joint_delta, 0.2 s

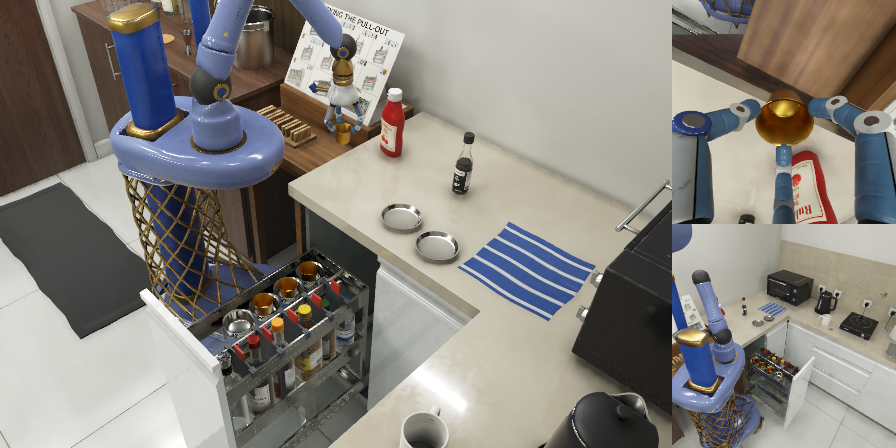R joints -66 22 -30 124 19 38 -44, 338 241 558, 0 1 -100, 38 92 1, 53, tips 0 -34 146, 31 17 146, -30 17 146. Torso joints 579. Base. Camera 980 -1163 1480, -33 69 -65, 90 43 1

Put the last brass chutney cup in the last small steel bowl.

R557466480537476494447485t500504499i492497498m507497498 B500500500
